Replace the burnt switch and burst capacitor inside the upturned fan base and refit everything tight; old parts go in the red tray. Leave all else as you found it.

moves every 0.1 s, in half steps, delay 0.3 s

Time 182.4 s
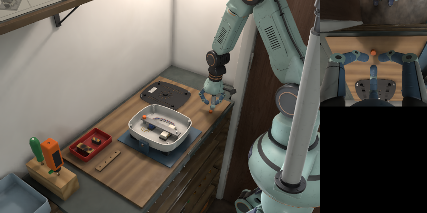C538 R560710523500600500409500458025t500479633i518510632m482510633e578568493

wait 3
R500520500
R500538500499500502500
R499542502
R499536502
R500528500
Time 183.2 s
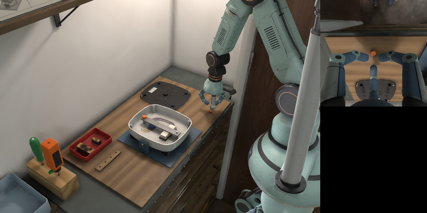C538 R560713522500600500409500458025t500479633i518510632m482510633e576571495

R500520500
R500510500
R500504500
hold
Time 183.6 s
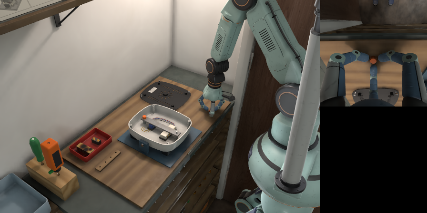C538 R560720523500600500409500458025t500479633i518510632m482510633e573576499

hold
Rt500505500i496498500m504498500
hold
Ri496498500m504497500
R500500500t500504500i496498500m504497500
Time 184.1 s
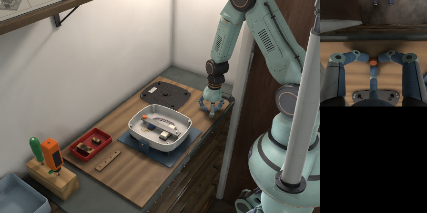C538 R560721523500600500409500458025t500479632i518510632m482510632e573576500

Ri496498500m504498500
Rt500501500i496498500m502499500
Rt500500499i498499498m503499498
R500502500t500502497i496497496m505497496
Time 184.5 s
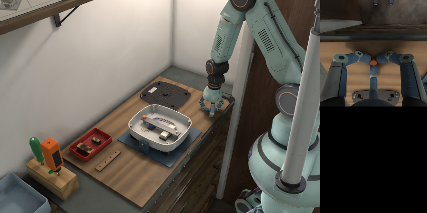C538 R560721523500600500409500458014t500485633i513508633m487508633e573576499

Rt500505497i494496495m508496495
Rm507496495
Rt500504498m506497496
hold
